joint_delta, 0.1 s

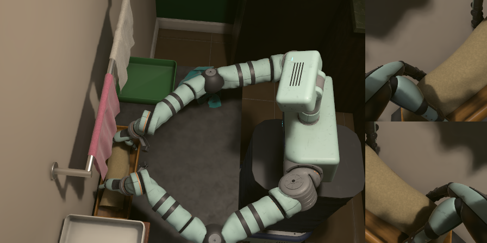R joints 97 11 -61 44 68 -77 79, 702 66 59, 6 9 -99, 100 0 6, 81, tips 12 -9 104, 18 88 105, 3 87 105. L joints 74 51 -45 77 75 -77 62, 700 228 59, 6 -8 -99, -100 0 -6, 81, tips 13 9 104, 18 -86 105, 3 -88 105. Torso joints 183. Base. Camera 439 671 1471, 3 -46 -89, -100 -9 2

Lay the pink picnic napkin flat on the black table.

R504507505515503488509500t500500500i500500500m500500500 L507504502506505490505500t500500500i500499500m500500500
